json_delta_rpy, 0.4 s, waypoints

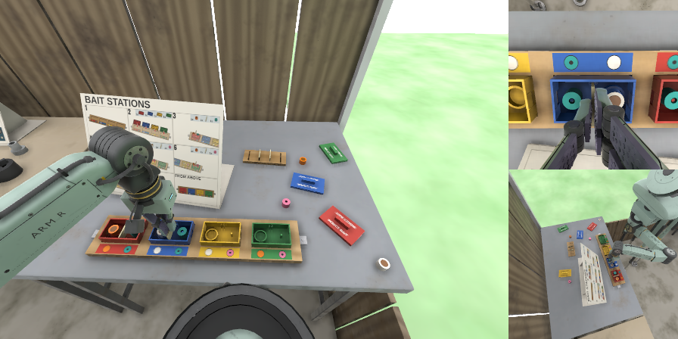R 522 155 61, 0 0 -100, 21 98 0, 2. Base. Camera 235 -14 523, 69 -12 -72, -17 -98 0

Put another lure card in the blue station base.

{"arm": {"position": {"x": 0.0, "y": -0.3, "z": -10.0}, "grip": 0.00}, "base": {"forward": -0.1, "left": 0.2, "turn_left": 0.0}}
